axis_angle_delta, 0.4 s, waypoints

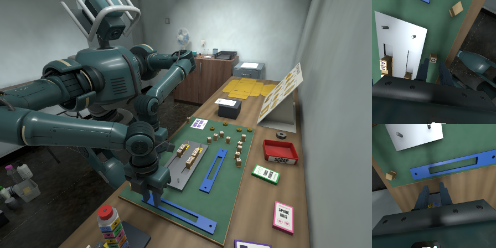R 458 -329 78, 0 1 -100, 100 2 0, 26. L 349 -168 71, 0 0 -100, -100 -9 0, 26. Base. Camera 697 -571 511, -40 77 -51, 89 45 -2

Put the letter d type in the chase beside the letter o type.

right position: 0.1 -0.4 0.0; rotation: -1.00 0.04 -0.01 0.3
left position: 0.2 -0.5 -0.1; rotation: -0.86 0.07 0.50 0.4
base: 0.0 0.0 0.0
